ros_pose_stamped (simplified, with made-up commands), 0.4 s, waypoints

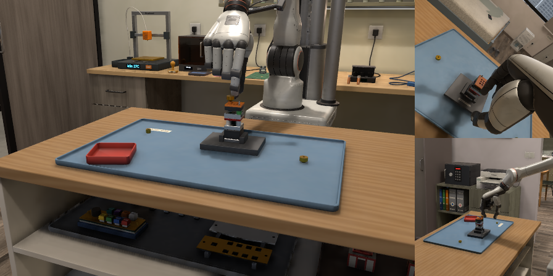R 601 11 139, 0 0 -100, 98 18 0, 26, tips 22 33 177, 22 98 178, 9 61 105, -14 57 94, -31 56 85. Base. Camera 1501 342 312, -87 -40 -30, -42 91 1
pose: {position: {x: 0.6012, y: 0.0113, z: 0.1387}, orientation: {x: -0.640, y: -0.768, z: -0.002, w: 0.002}}
gripper: {position: 0.0256}
thumb: {thumb_x: 0.0216, thumb_y: 0.0327, thumb_z: 0.1766}
index: {index_x: 0.0220, index_y: 0.0977, index_z: 0.1777}
middle: {middle_x: 0.0091, middle_y: 0.0615, middle_z: 0.1053}
ring: {ring_x: -0.0141, ring_y: 0.0570, ring_z: 0.0938}
little: {little_x: -0.0306, little_y: 0.0557, little_z: 0.0849}
base: {forward: 0.0000, left: 0.0000, turn_left: 0.000}

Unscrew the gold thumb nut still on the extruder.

pose: {position: {x: 0.6139, y: -0.0077, z: 0.1381}, orientation: {x: -0.642, y: -0.766, z: 0.000, w: -0.001}}
gripper: {position: 0.0258}
thumb: {thumb_x: 0.0217, thumb_y: 0.0322, thumb_z: 0.1766}
index: {index_x: 0.0207, index_y: 0.0998, index_z: 0.1777}
middle: {middle_x: 0.0091, middle_y: 0.0615, middle_z: 0.1054}
ring: {ring_x: -0.0137, ring_y: 0.0568, ring_z: 0.0943}
little: {little_x: -0.0294, little_y: 0.0553, little_z: 0.0846}
base: {forward: -0.0003, left: -0.0001, turn_left: 0.000}
